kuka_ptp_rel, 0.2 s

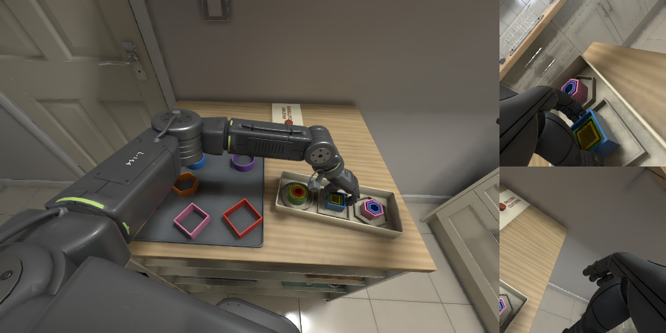R joints -6 124 23 118 -78 57 -136, 466 -295 321, 0 0 -100, 100 0 0, 81, tips 13 -10 103, 18 89 104, 3 90 105, -11 90 102, -24 88 86. L joints 77 14 -92 88 84 -48 -14, 470 -114 39, 2 1 -100, -8 100 0, 41, tips 12 -12 104, 20 -66 105, 5 -66 105, -8 -35 47, -18 -35 42. Torso joints 704. Base. Head 18 51. Camera 126 22 529, 60 20 -77, 32 -95 0

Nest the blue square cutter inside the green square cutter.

L: PTP_REL {A1 -0.23, A2 -0.08, A3 -0.02, A4 -0.31, A5 -0.03, A6 0.11, A7 -0.27}
L: GRIP(26.4)
